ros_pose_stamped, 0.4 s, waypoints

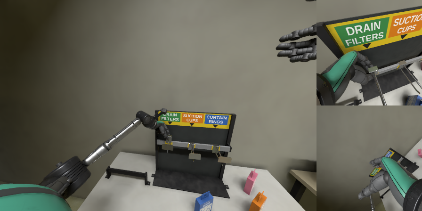R 408 -59 785, 14 99 0, 94 -14 -30, 96, tips 15 -12 123, 21 106 124, 4 106 125, -13 107 122, -28 104 102. L 600 285 333, 17 -49 -86, -93 -36 2, 12, tips 14 -32 124, 23 -58 126, 6 -59 125, -10 -42 56, -22 -42 51. Base. Head 30 16. Camera 85 47 696, 83 48 -28, 50 -86 0
right_pose: {position: {x: 0.4076, y: -0.0594, z: 0.7845}, orientation: {x: -0.601, y: -0.376, z: -0.456, w: 0.538}}
right_gripper: {position: 0.0960}
right_thumb: {thumb_x: 0.0150, thumb_y: -0.0120, thumb_z: 0.1231}
right_index: {index_x: 0.0211, index_y: 0.1056, index_z: 0.1242}
right_middle: {middle_x: 0.0040, middle_y: 0.1063, middle_z: 0.1253}
right_ring: {ring_x: -0.0125, ring_y: 0.1067, ring_z: 0.1216}
right_little: {little_x: -0.0281, little_y: 0.1044, little_z: 0.1022}
left_pose: {position: {x: 0.6003, y: 0.2848, z: 0.3331}, orientation: {x: 0.797, y: -0.541, z: 0.216, w: 0.159}}
left_gripper: {position: 0.0116}
left_thumb: {thumb_x: 0.0144, thumb_y: -0.0322, thumb_z: 0.1240}
left_index: {index_x: 0.0235, index_y: -0.0584, index_z: 0.1256}
left_middle: {middle_x: 0.0056, middle_y: -0.0591, middle_z: 0.1254}
left_ring: {ring_x: -0.0100, ring_y: -0.0424, ring_z: 0.0560}
left_little: {little_x: -0.0219, little_y: -0.0420, little_z: 0.0510}
base: {forward: 0.0000, left: 0.0000, turn_left: 0.000}
head: {pan: 0.528, tilt: 0.280}

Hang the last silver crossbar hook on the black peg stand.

right_pose: {position: {x: 0.4077, y: -0.0596, z: 0.7845}, orientation: {x: -0.601, y: -0.376, z: -0.456, w: 0.538}}
left_pose: {position: {x: 0.6045, y: 0.2869, z: 0.3165}, orientation: {x: 0.797, y: -0.538, z: 0.221, w: 0.165}}
left_gripper: {position: 0.0000}
left_thumb: {thumb_x: 0.0170, thumb_y: -0.0484, thumb_z: 0.1189}
left_index: {index_x: 0.0219, index_y: -0.0493, index_z: 0.1225}
left_middle: {middle_x: 0.0054, middle_y: -0.0511, middle_z: 0.1221}
left_ring: {ring_x: -0.0105, ring_y: -0.0420, ring_z: 0.0566}
left_little: {little_x: -0.0215, little_y: -0.0421, little_z: 0.0508}
base: {forward: 0.0001, left: 0.0000, turn_left: 0.000}
